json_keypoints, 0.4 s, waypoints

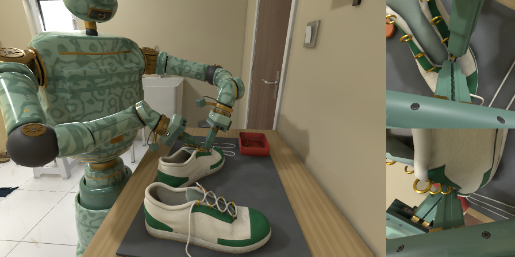R 469 118 92, 59 61 -53, -65 -3 -76, 0. L 497 143 82, -17 -39 -91, -72 67 -16, 2. Base. Camera 871 -385 406, -59 72 -37, 77 64 0
{"right": {"points": [398.4, 45.7, 156.3, 475.8, 118.7, 100.0, 462.9, 118.0, 84.8]}, "left": {"points": [516.7, 189.5, 191.0, 489.0, 150.6, 80.4, 504.8, 135.9, 83.8]}, "base": [0.0, 0.0, 0.000]}

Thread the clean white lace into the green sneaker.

{"right": {"points": [391.4, 38.7, 162.6, 473.8, 111.9, 112.0, 451.1, 110.7, 85.4]}, "left": {"points": [516.8, 189.3, 191.1, 489.5, 149.9, 80.6, 504.2, 136.3, 83.7]}}
